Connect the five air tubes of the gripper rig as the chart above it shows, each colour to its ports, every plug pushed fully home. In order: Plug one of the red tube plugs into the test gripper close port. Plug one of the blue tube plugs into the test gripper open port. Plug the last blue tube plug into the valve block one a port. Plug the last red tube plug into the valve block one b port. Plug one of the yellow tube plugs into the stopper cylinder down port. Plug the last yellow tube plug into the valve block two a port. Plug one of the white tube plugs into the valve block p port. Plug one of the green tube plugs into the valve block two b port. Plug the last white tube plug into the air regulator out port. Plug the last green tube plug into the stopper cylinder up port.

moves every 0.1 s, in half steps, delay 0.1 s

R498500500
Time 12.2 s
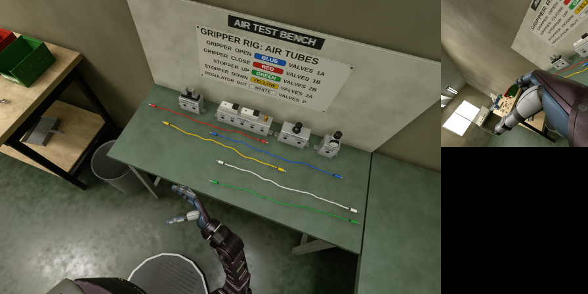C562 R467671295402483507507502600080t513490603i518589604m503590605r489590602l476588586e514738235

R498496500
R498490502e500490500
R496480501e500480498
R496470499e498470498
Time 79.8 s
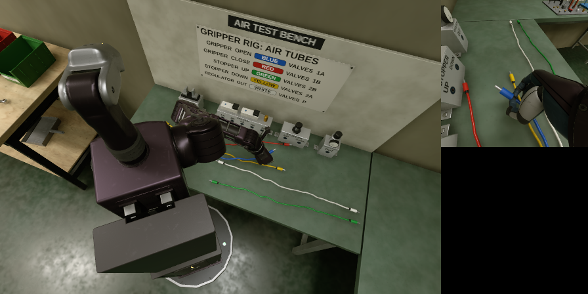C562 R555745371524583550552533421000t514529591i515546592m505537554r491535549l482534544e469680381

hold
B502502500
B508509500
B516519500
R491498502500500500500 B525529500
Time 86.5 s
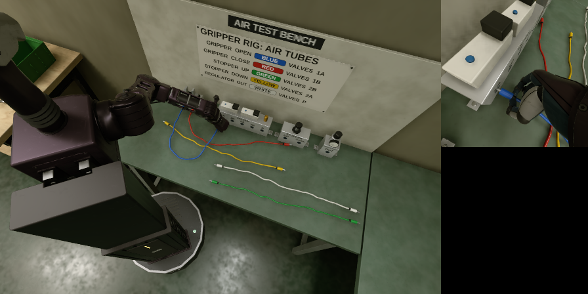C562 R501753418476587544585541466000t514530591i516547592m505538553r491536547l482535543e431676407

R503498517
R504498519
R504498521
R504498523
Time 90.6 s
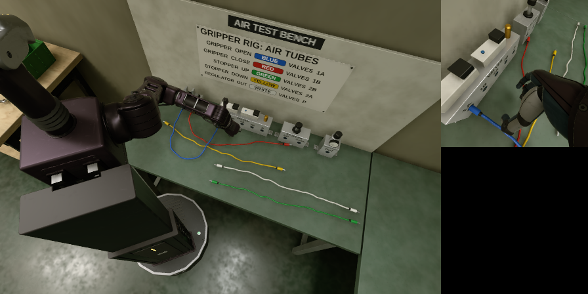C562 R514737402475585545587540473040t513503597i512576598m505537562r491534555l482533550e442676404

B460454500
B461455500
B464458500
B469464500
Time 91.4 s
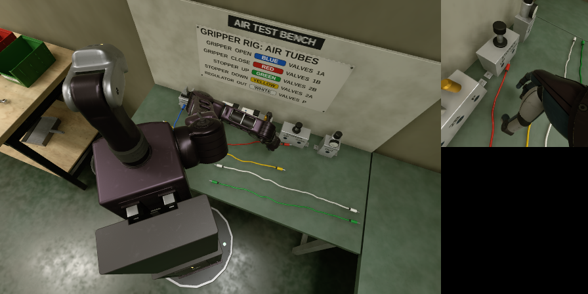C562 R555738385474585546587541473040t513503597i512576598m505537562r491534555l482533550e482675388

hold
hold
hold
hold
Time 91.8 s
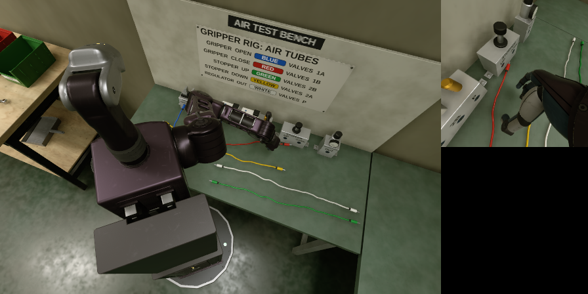C562 R554738386474585545587540473040t513503597i512576598m505537562r491534555l482533550e482676388

hold
hold
hold
hold
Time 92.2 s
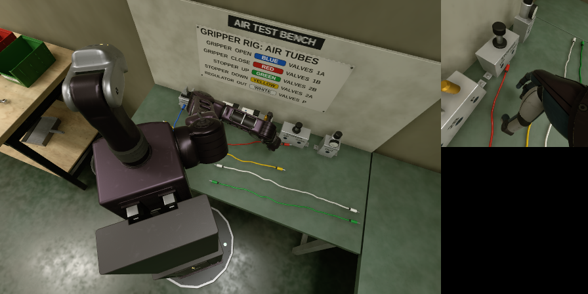C562 R555738385474585545587541473040t513503597i512576598m505537562r491534555l482533550e482676388

hold
R508522520
R517542540
R518542542500498500500
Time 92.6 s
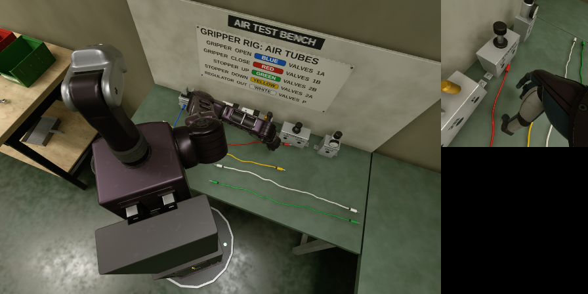C562 R555740387474585546587541473040t513503597i512576598m505537562r491534555l482533550e483676387

R512530531
R507516516
R501504504
hold
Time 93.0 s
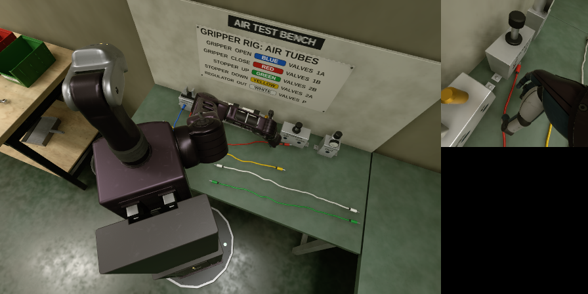C562 R559747394473585545587541474040t513503597i512576598m505537562r491534555l482533550e487677387

hold
R506518520
R513538537500500498500
R512546531
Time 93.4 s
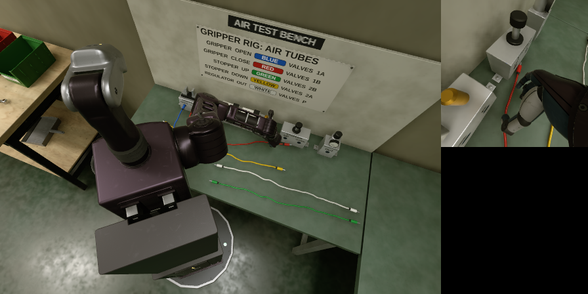C562 R559748396474585545587541474040t513503597i512576598m505537562r491534555l482533550e487677387

R504542509
R493526482
R487510463
R485500450
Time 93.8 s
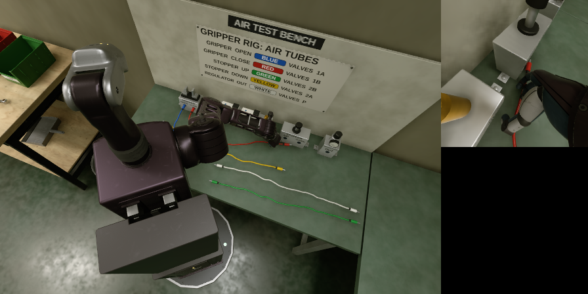C562 R561757399474585545588540474040t513503597i512576598m505537562r491534555l482533550e490681384

R486500444
R484500444
R484500446
R486500448
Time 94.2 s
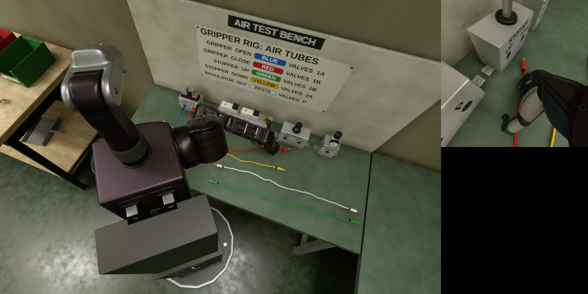C562 R558757388475585545588540474040t513503597i513576598m505537562r491534555l482533550e486685381

R488496457
R493484474i500500501e498498502
R497474493
R500478502
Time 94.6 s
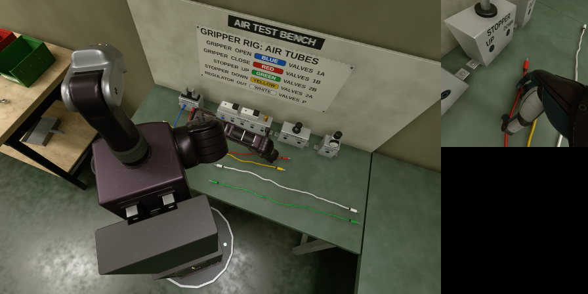C562 R556755379475585545588540474040t513503597i512576598m505537562r491534555l482533550e484687378

Ri500500499
Ri500500499
hold
R498498498500502502500t500503497i500495494
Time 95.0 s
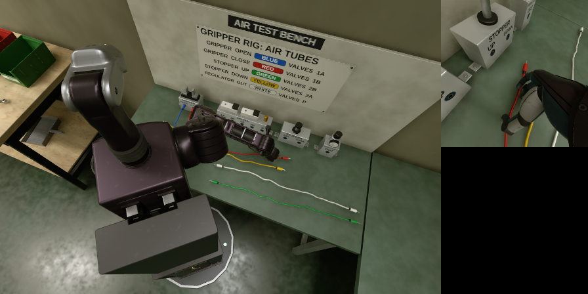C562 R556753380474585545588540474040t513503597i513576598m505537562r491534555l482533550e484685379

R505496497497514506500t501512493i501488493
R509494496494526509500i501488495
R511492494494532511500t500509496i501490498
R511492494492534511500t501511499i501489500
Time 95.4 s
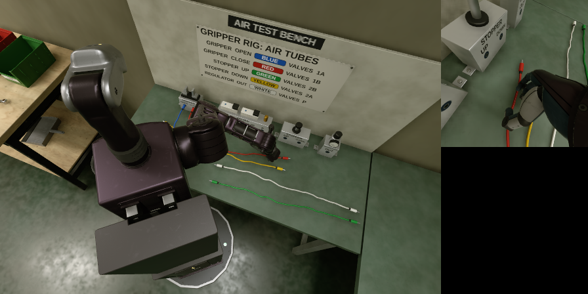C562 R557752379476585546582544462023t514514591i513564592m505537562r491534555l482533550e486683382

R509492494492534509500t500502499i500498499
R509492496491534506500i500496500
R509492496491536504500t500502500
R509494496491536504500t500502499i501493498m500500498r500500499l500500499
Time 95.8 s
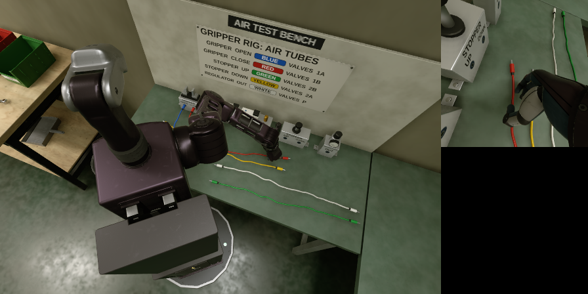C562 R560751378483587546566545440016t514518590i514557591m505537562r491534555l482533550e491676388

R509494494489534502500t500501500i500498500m500499500r501500500l501500500
R509492496490534500500t501504500m500500501r500500501
R509492496488534498500m500500501r500500501l500500501e510480510
R509492496489534496500t500502500i500499500e501494504
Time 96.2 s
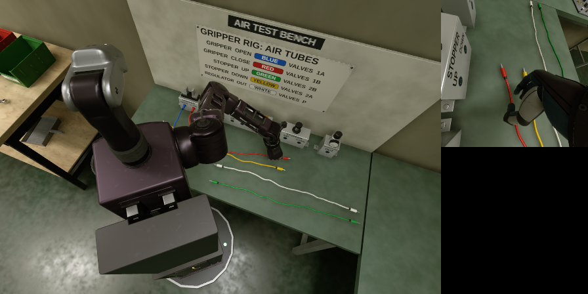C562 R563750377494590544548541422011t514522590i515554591m505536562r492534556l482533550e495669392

R509492496487534493500t500504498i501494497m500500498r500500498l500500499
R507494495487534493500t500501500i500499500m500501500r500500499l501500500
R509494496487534491500i500502501m500500501
R509494496488532489500m500500501r500500501
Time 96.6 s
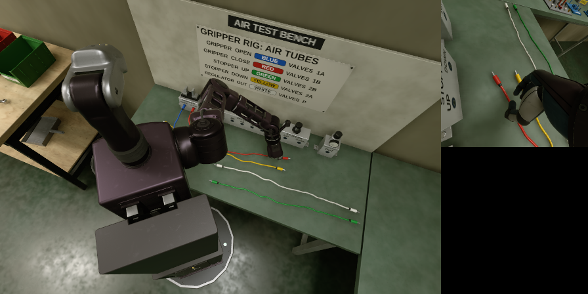C562 R565748376508594535528531409006t514525590i515552591m505537562r492534555l482533550e496667393

R509494496486530489500
R507494495484530489500
R507494497484532487500
R507494495485530485500
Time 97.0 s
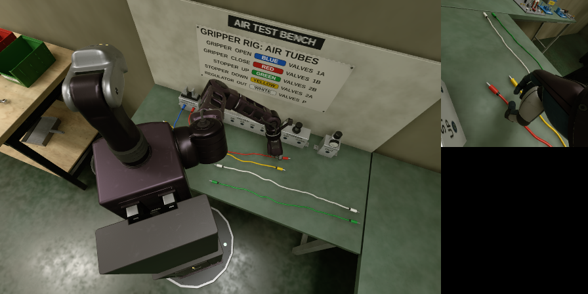C562 R568747375522595521509520402008t514525590i515555592m505537562r492534556l483533550e496668393

R509494496485528485500
R509494494487524485500
R507494495492516490500
hold
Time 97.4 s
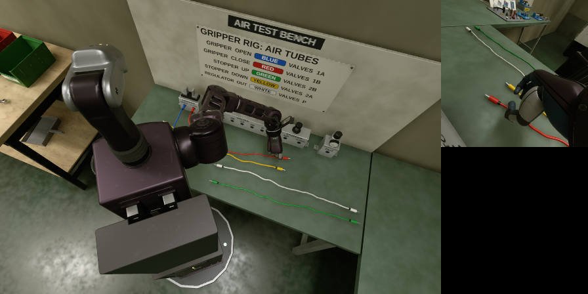C562 R570746374534594506492509401008t514525590i515555592m505537562r492534556l483533550e496672391

hold
R498500500
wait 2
R513522496
R527546495
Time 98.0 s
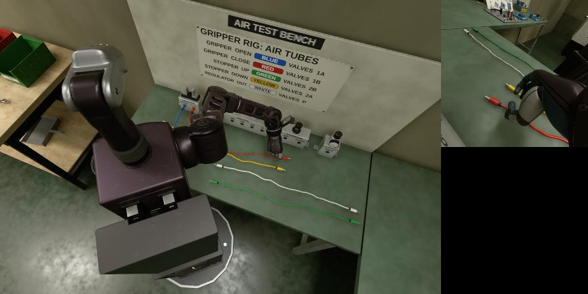C562 R571747374535594505490509401008t514525590i515555592m505537562r492534556l483533550e497673390

R523560496
R511562498
R500550498e532524474
R498532498
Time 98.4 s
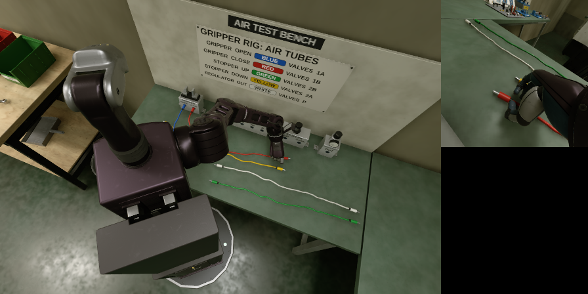C562 R575760374535594504490508401008t514525590i515555592m505537562r492534556l483533550e505680383

R498516500
R498506500500502500500
hold
Ri499501501
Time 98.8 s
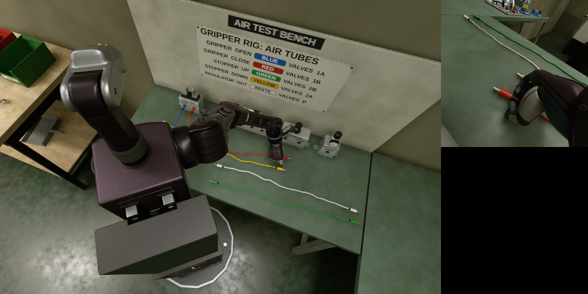C562 R575762373535594504489508401008t514525590i515554591m505536562r492534556l483533550e508682381

hold
Ri499501502
Rt500505500i500497501
hold
R498504502i500496501
Ri500496501
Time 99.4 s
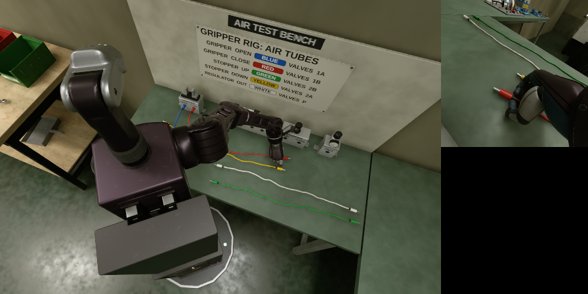C562 R575762373535594504489508401003t514528590i515552591m505536562r492534556l483533550e508682381

hold
Rt500502500i500497501
Rt500501499i500499500r500500499
Rt501504497i501496498m500500498r500500498l500500498
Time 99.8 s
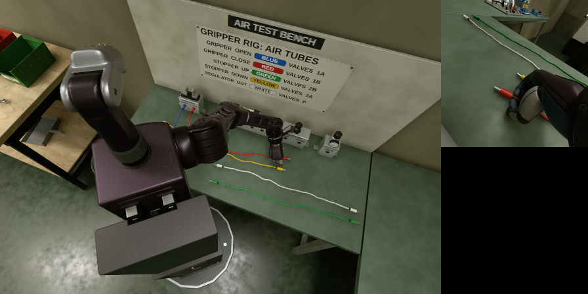C562 R575762373535594504489508401000t514529591i515548591m505536562r492534556l483533550e508682381

R498500502502498500500t501509495i501492496m500500497r500500497
R498486502502496500500l500500498
R498470500504492499500t501507497i501494498m500500497r500500498l500500498
R496460497509482498500t500504498i500497499r500500498
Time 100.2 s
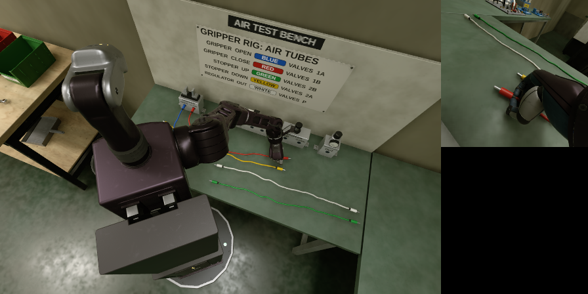C562 R575762374534594505491509401000t515530590i516547590m505536560r492534553l482533548e507682382

R496460497511474496500t500503499i500497500m500500497r500500498l500500498
R496462497511470496500r500500498
R495464495513468496500m500500497r500500498l500501498
R489466494513468496500t501505498r500501498
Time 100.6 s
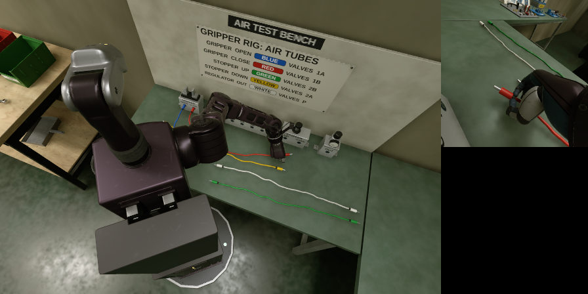C562 R575754374534592518508516402000t515530590i515547591m505537556r492534551l482533546e499676388

R483468491511468496500e467482514
R476476487511470496500
R472482484511468496500
R469488484513468496500t500505498i501496498m500501500r500501499l500501499
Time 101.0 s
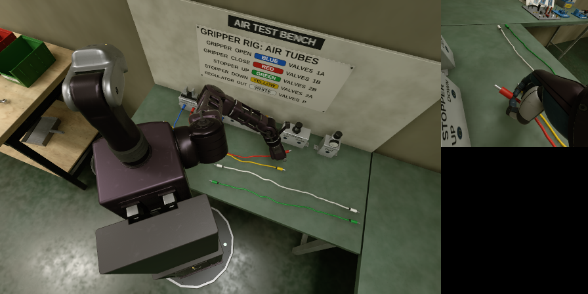C562 R572747373531589534530525408000t515530591i515547591m505537554r492534549l482534545e491672391

R467492483513468496500
R465494483513468496500
R466494485513472498500e459536459
R479496492509482498500t501506497i501495497m500500499e480518480
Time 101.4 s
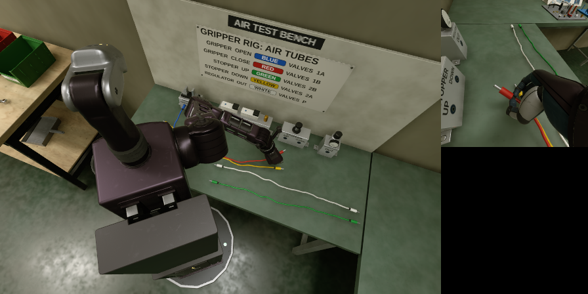C562 R565745370523585548551531420000t515530591i516547591m505537554r492535548l482535544e479681383

R493498497t500505498i500496498e495506493
hold
R498500500
Rm500500501
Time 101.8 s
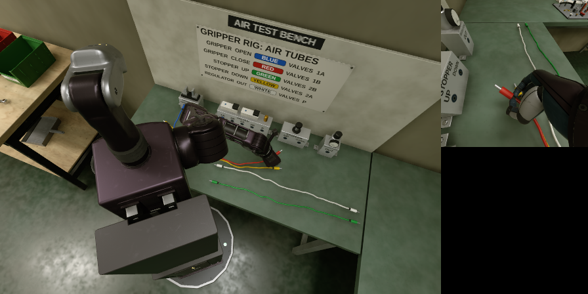C562 R562745369520583553558533425000t514530591i515547591m505537553r492535548l482535544e476683380

hold
hold
R498500500
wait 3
B502503500
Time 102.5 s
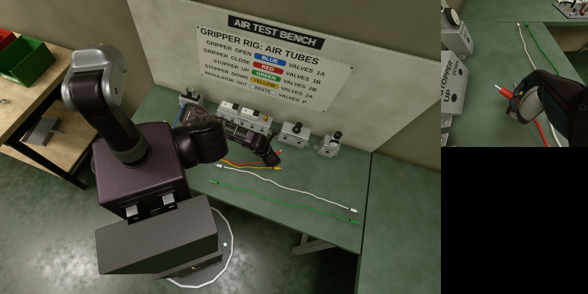C562 R562745369520583553558533425000t514530591i515547591m505537554r492535548l482535544e476683380

B510511500
B520522500
B528531500
B534538501
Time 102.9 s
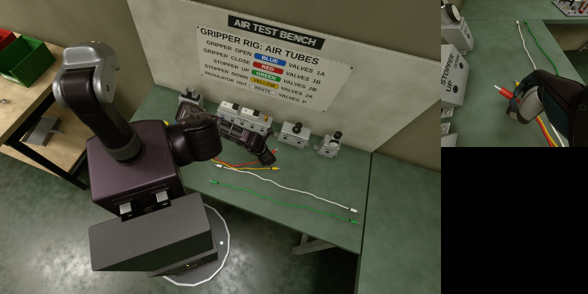C562 R555745372520583553557534426000t514530591i515547591m505537554r492535548l482535544e470683382

B537542501
B538542500
R500500498 B533537500
B526529500
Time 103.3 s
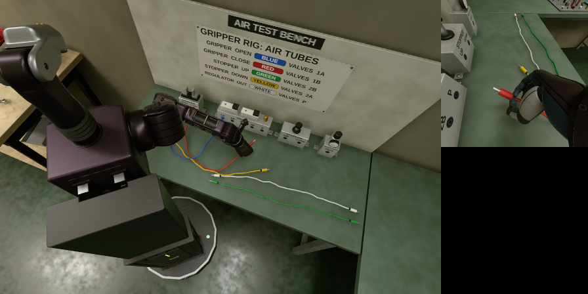C562 R531745382520583553558533425000t514530591i515547591m505537554r492535548l482535544e448683392

B518520500
B508509500
hold
hold
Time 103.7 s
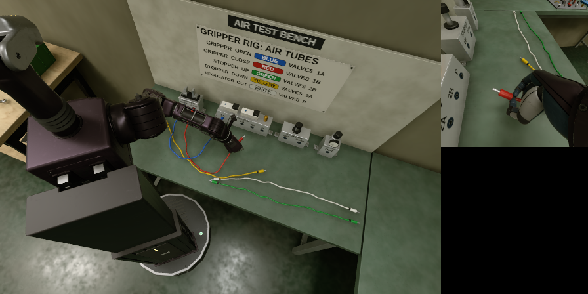C562 R522745386520583552558533425000t514530591i515547591m505537554r492535548l482535544e437683396

hold
hold
R491498502500500500500
R496498501
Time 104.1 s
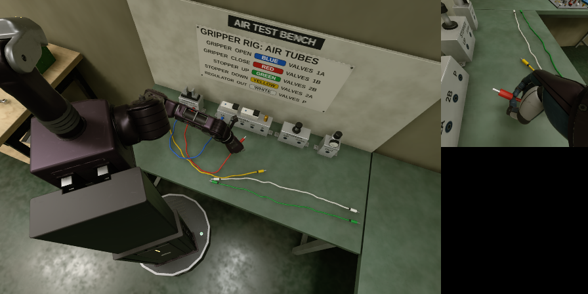C562 R523745385520583553558533426000t514530591i515547591m505537554r492535548l482535544e437683396

hold
hold
hold
hold
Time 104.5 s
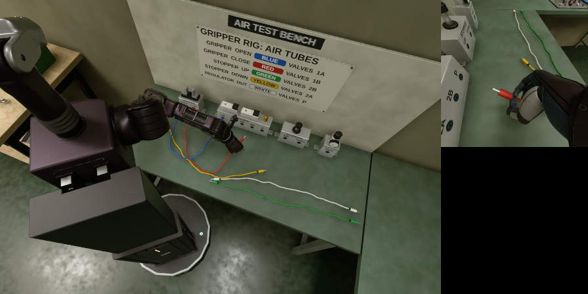C562 R523745386520583553558534426000t514530591i515547591m505537554r492535548l482535544e437683397

R477502514497486504500e493490507
R458506526497472507500e485480513
R451508533496464509500e486476518
R453508534496462509500e492476519
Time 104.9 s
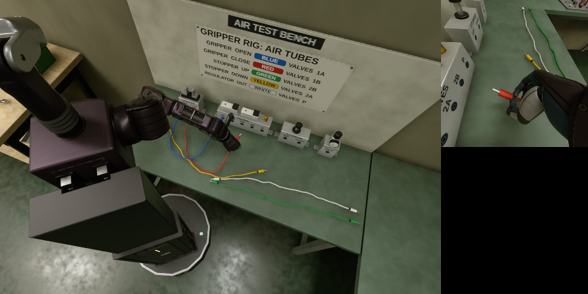C562 R517746389510584553566534433000t514530591i515547591m505537554r492535548l482535544e435681398

R458510537496462509500t501506497i501495498m500500499e498476520
R465512542494462509500t501505498i501496498e506476520
R481518545494462511500e516490511
R497520548496464511500e524504503
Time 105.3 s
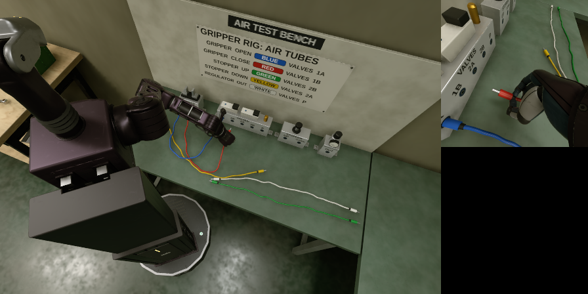C562 R509749398489586549580537452000t514530591i516547591m505537553r492535548l482535544e434676402

R508520544497474507500e526508501
R514516535499484504500t502506497i501494497r499501499e526506503
R508510520500492502500t501507496l500500499
R503502507t501505498i500496498
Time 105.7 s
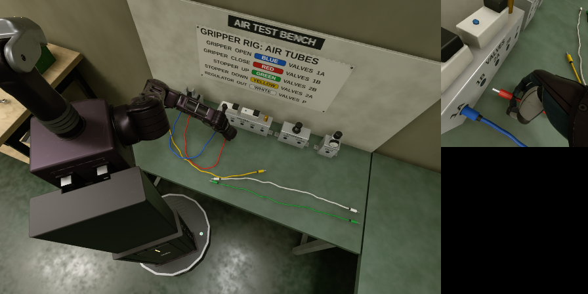C562 R510753406477586545585541466000t514530591i516547591m505537553r492536548l482535544e439677402

hold
Rl501500500
Rr500500501
hold
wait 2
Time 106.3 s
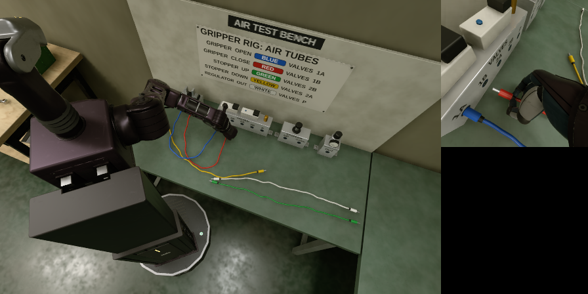C562 R510753407476586544585541466000t514530591i515547591m505537553r491536548l482535543e440677403

R503504505
R510510512
R509508514
R506502511
R503498507
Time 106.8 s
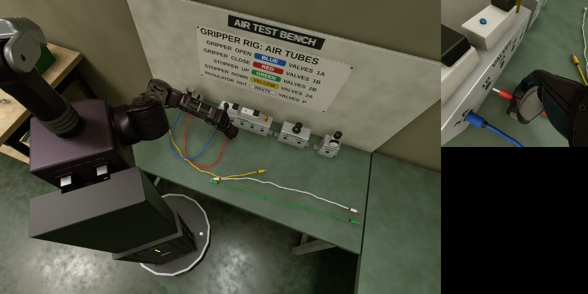C562 R512755409476586544585541466000t514530591i515547591m505537553r491536548l482535543e442677403

hold
R498498500
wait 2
R498498500
hold
R500498502
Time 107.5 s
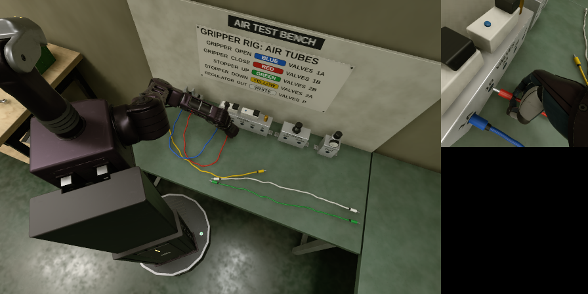C562 R512755410476586544585541466000t514530591i515547591m505537553r491536548l482535543e443677403

R501498504
R501498504
R501500504
R499498506
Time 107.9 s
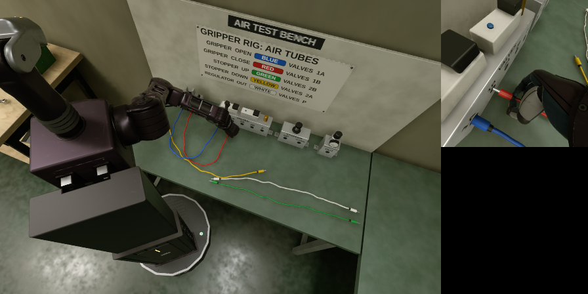C562 R513754411476586544585541466000t514530591i515547591m505537553r491536548l482535543e443676403

R499494506
R498492508t501505497i501495498m500500501
R498494508t502506497i501494497r500500499
R499496506t502507497i501493497m500501500
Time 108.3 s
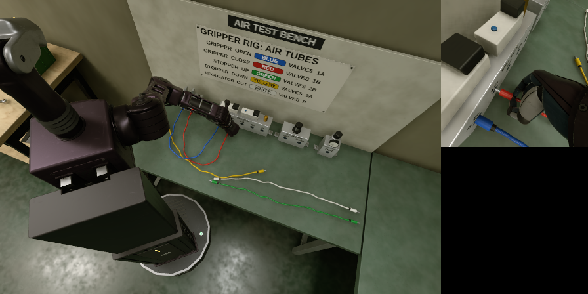C562 R513754412476586544585541466000t513530591i515547592m505537554r491536548l482535543e443675404

Rt502508496i502492496
R499498506t502509495m500500499
Rt502510495i502490495
hold
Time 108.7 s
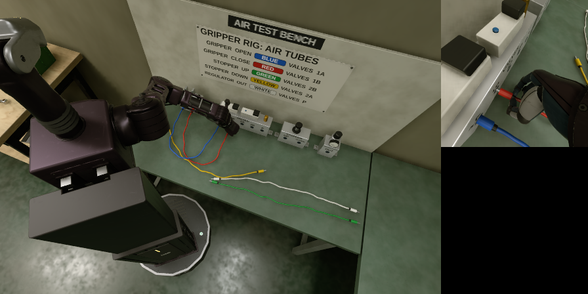C562 R513753413476587544585541466000t514531590i517548592m506538553r491536547l482535543e443675404

Ri500490494
hold
Rt502512494i500487492
R499498506t502512493i501487491
